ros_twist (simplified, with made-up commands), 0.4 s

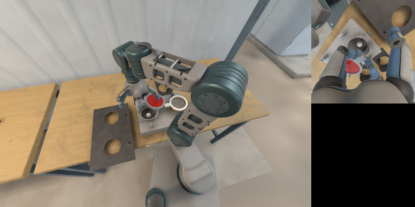R 336 297 214, 2 -4 -100, 93 37 0, 15, tips 0 -17 155, 98 0 156, 0 17 156, -98 0 156. Base. Head 7 55. Camera 11 173 685, 56 7 -82, 13 -99 0

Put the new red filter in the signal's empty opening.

twist: {linear: {x: -0.032, y: 0.078, z: -0.028}, angular: {x: -0.03, y: 0.00, z: 0.00}}
gripper: {position: 0.000}
thumb: {thumb_x: 0.000, thumb_y: 0.000, thumb_z: 0.000}
index: {index_x: 0.000, index_y: 0.000, index_z: 0.000}
middle: {middle_x: 0.000, middle_y: 0.000, middle_z: 0.000}
ring: {ring_x: 0.000, ring_y: 0.000, ring_z: 0.000}
cmd_vel: {linear: {x: 0.000, y: 0.000}, angular: {z: 0.000}}
head: {pan: 0.00, tilt: 0.00}
